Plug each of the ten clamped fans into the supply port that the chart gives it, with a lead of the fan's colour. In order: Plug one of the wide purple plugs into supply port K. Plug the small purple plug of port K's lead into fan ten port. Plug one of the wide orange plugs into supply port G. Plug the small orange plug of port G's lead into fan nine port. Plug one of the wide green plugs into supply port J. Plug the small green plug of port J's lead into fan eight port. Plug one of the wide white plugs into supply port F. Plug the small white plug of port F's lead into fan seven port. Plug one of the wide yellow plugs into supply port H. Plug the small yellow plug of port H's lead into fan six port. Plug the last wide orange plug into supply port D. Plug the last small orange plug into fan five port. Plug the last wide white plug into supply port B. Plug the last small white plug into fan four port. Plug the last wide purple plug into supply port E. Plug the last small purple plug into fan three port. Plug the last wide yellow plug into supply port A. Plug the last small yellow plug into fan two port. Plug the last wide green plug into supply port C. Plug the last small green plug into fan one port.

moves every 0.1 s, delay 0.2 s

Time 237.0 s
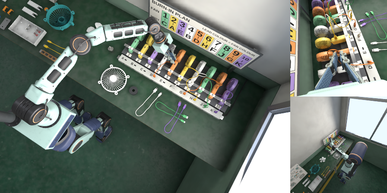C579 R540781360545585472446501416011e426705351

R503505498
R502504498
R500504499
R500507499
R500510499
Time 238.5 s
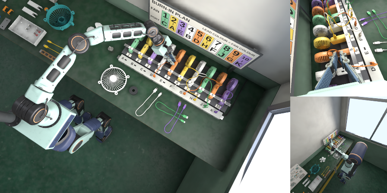C579 R540784360548583472447502415011e425707352

R500499500500500500518
hold
hold
hold
R500500500
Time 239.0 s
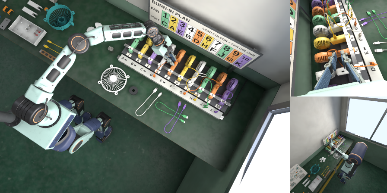C579 R540784360548583472447502416029e425707352

hold
R500498500
R497486502
R494472502500501500500
R490461499501503502500
R488459491504507505500
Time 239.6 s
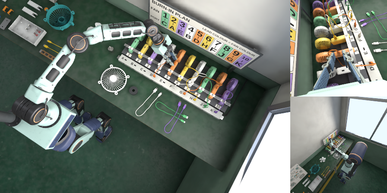C579 R539778360548583472446503416029e423703352

R486470473509515511500
R483481456514523517500e524476472
R483491449518526518500
R483495448521527517500
R484498451523527515500
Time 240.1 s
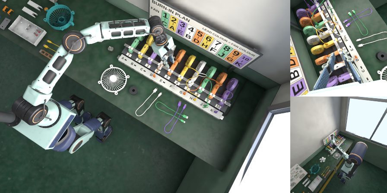C579 R531764344521596479423504437029e430688342

R487500456523526513500
R490503460525527511500
R493506464526527508500
R497508470526526504500e513487467
R500511475526526502500e510489469
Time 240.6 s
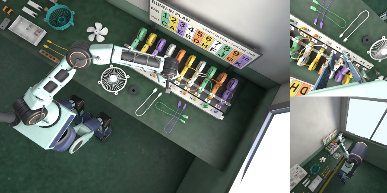C579 R524765322499598521401503484029e440675321

R503514479526527500500e509490469
R505515483525526497500e508492470
R506518485525527494500e507494471
R507517487525526491500e508498473
R506516487522524490500e509503477
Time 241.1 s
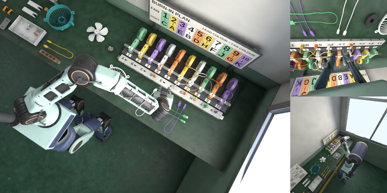C579 R526772311523576560406501535029e445670305

R506515487518521490500e509508482
R505511491512516491500
R503507494508511494500
R501503497504505497500
hold
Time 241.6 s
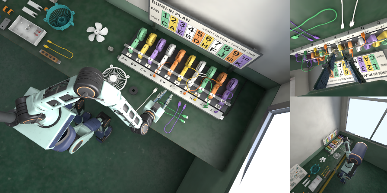C579 R529779305556550566424500565029e449674296

R500500500
hold
hold
B500504500
B500512500
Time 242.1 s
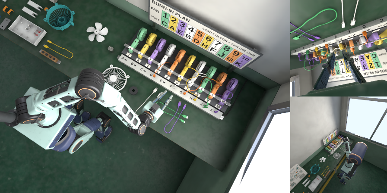C579 R529779305557549565425500566029e450674295

B500521500
B500527500
B500529500
B500528500
B500524500
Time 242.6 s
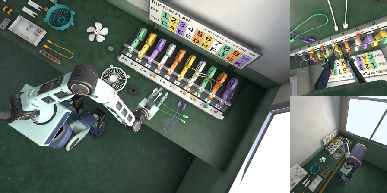C579 R519779311557549565425500566029e441674301

B500516500
B500508500
hold
hold
hold
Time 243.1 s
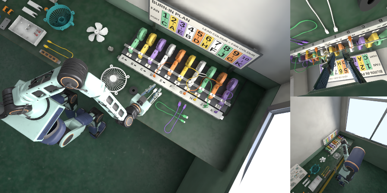C579 R513779315558549565425500566029e434674305

hold
hold
R499515500
R498529500500501500500
R498529500
R498521501
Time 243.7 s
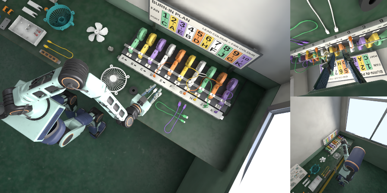C579 R513783315557549565425500566029e436678305

R499513500500501500500
R500507500
hold
hold
hold
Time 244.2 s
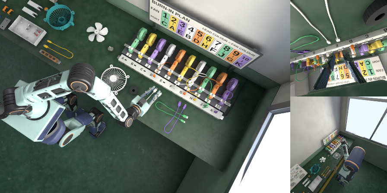C579 R512792315558549565426500567029e439683304

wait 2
R496514504497500502500
R493527507495500504500e502512513
R494529507497500504500
R498522502
R500513499499501500500
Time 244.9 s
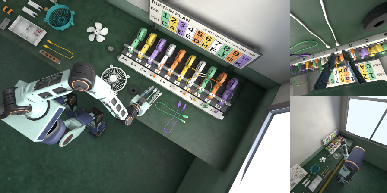C579 R510799317556554563426500567029e440687308

R500507500
R499503501500500500500
hold
hold
hold
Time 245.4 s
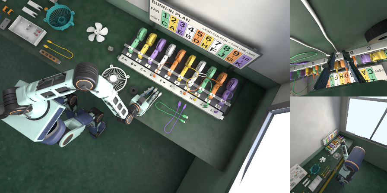C579 R510804317556555562426500567029e441690307

hold
R500500500500500500471
hold
hold
hold
hold
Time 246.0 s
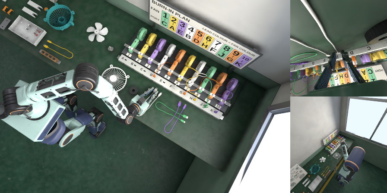C579 R510804317556555562426500567015e441690307

hold
hold
hold
R500492500
R500477500
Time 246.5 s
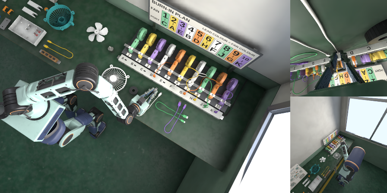C579 R510804317556555562426500567014e441690307

R500461500498494501500
R499451501494486503500e485466503
R498452501490477504500e486473504
R497457502487469504500e491484502
R497463500485466503500e497495501
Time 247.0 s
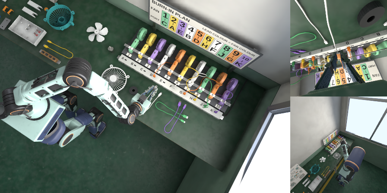C579 R510784318542561567415502552014e434676309

R497465500484465501500e500500503
R496464501484464499500e500502504
R496465501485465497500e500503504
R496466501486466494500
R496464501486465492500
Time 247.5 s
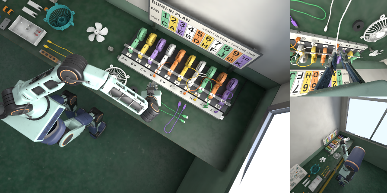C579 R508765318500581559401508489014e433675310

R497465502488466491500
R498464501489465490500
R498465501491467489500
R498464501492467487500
R497463501494466486500
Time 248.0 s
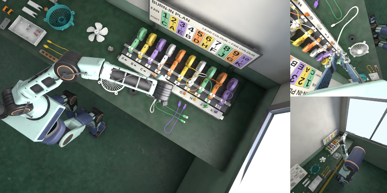C579 R506746318486593534431515430014e430672313

R497464502496466485500e482479510
R497464502498467485500
R496465503499468485500
R494466504501468485500
R491467506503466486500
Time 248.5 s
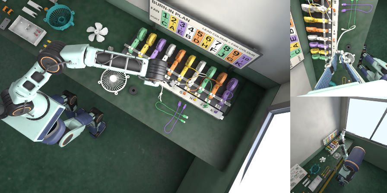C579 R505726319497598522490521403014e420659317

R488471507504467488500
R486475508505467489500
R481478512506466489500
R476481514506466490500
R471485517506466491500e477484493
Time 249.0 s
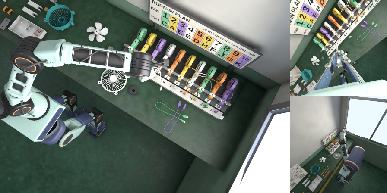C579 R498711324504595531554524419015e407646312

R465489520507465492500
R461494523507465492500
R456497525507464492500
R452500527507463493500
R449501528507463495500
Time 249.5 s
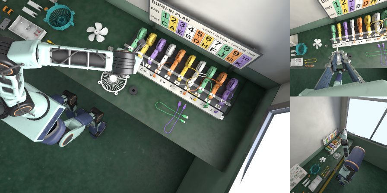C579 R478706335496590543595518473015e393637307

R448501529508464496500
R443500532510463497500
R442500532510463498500
R446500530510463500500
R450501528510465502500
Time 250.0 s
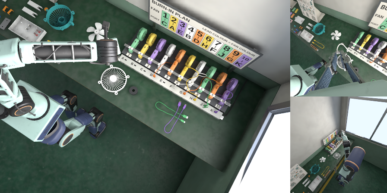C579 R448706351472584547591507541015e383632304

R454501525509469502500
R461500521507477502500
R466500518504484502500
R472500516502491502500
R477500513501496501500
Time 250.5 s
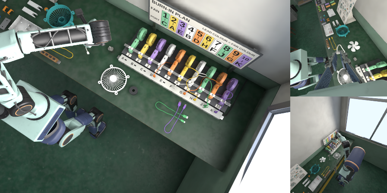C579 R425707364448576538559500581015e382632306

R482500510
R488500507
R493500504
hold
hold
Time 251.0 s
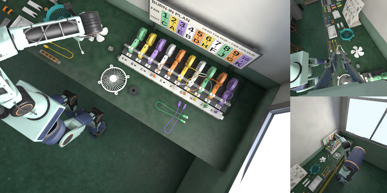C579 R416707369446576536556500583015e378631305

hold
hold
hold
R501500500
hold
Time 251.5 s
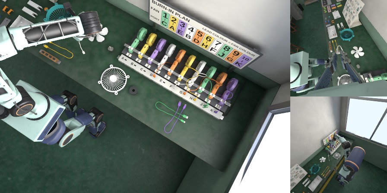C579 R416707369446576536556500583015e378631305

hold
hold
hold
hold
hold
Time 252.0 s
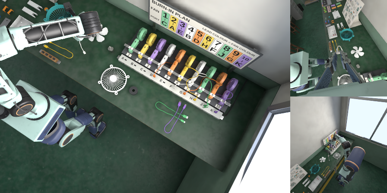C579 R416707369446576536556500583015e378631306

hold
hold
hold
hold
hold
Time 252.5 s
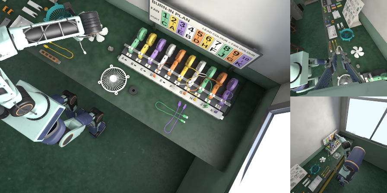C579 R416707369446576536556500583015e378631306

hold
hold
hold
hold
R507513497500501499500
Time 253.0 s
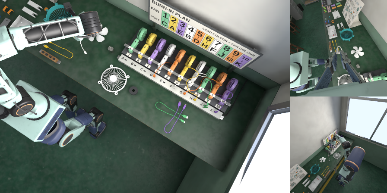C579 R416707369446576536556500583015e378631306

R512528494500503499500
R511543494499505499500e509504509
R508549495499506499500e508505510
R518546490499509498500e513506509
R535540484498513497500
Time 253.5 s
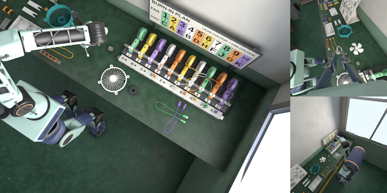C579 R420723367449576539561500579015e382633309

R546536479498516498500
R548533480498516498500
R548531479498516498500
R549531479498517498500
R549532480498518498500
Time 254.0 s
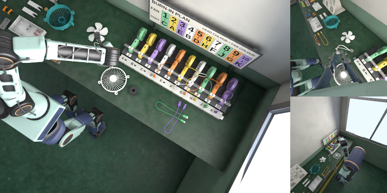C579 R443743357463579549580501560015e396640313

R547533482497519498500
R543534487498524499500
R540537493498529498500
R532537502498534498500e505507508
R525537510499537498500e498503512
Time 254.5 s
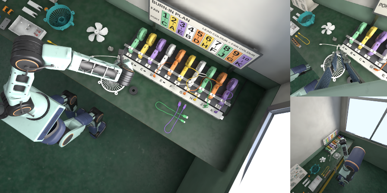C579 R467762349486581556597501523015e409648314

R520536514499539498500e495502514
R516534513498538498500
R511533511498532499500
R508532509499524499500
R505527506499514499500
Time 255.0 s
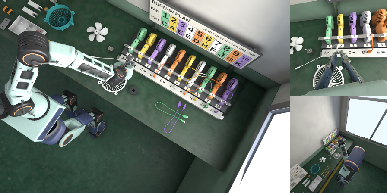C579 R478781354524583550591499458015e410652321

R501521504499506500500
R499512502500502500500
R500506501
R500504501
R500502501
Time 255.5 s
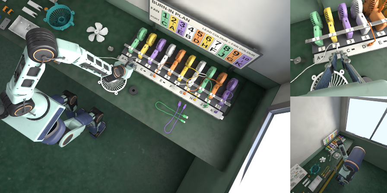C579 R479791355531583545584498446015e413657325

hold
hold
R500500500
hold
hold
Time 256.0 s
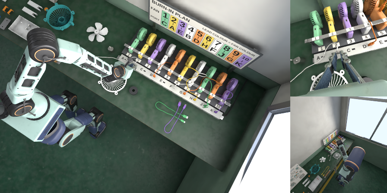C579 R479792355531583546584498446015e413657326

hold
hold
hold
hold
hold
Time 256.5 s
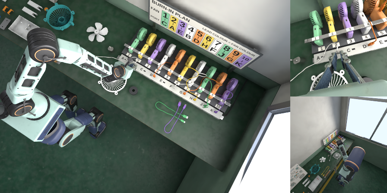C579 R479792355531583546584498446015e413657326

hold
hold
hold
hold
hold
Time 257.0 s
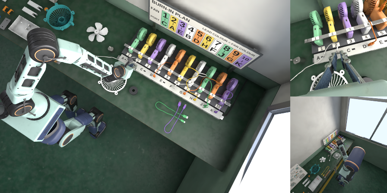C579 R479792355531583546584498446015e413657326

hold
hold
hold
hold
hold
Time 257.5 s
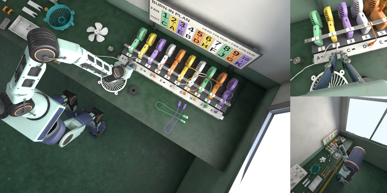C579 R479792355531583546584498446015e413657326

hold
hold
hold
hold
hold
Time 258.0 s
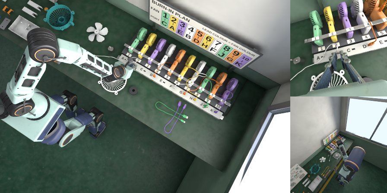C579 R479792355531583546584498446015e413657326

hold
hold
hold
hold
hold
